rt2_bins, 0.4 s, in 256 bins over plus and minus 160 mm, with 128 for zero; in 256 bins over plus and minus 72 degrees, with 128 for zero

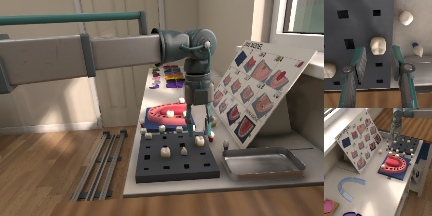R 294 -666 66, -1 -2 -100, 1 -100 2, 35. Base. Camera -227 -573 338, 93 1 -36, -1 -100 -6

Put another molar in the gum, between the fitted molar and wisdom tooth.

0 128 128 111 129 129 128 162 128 128 128
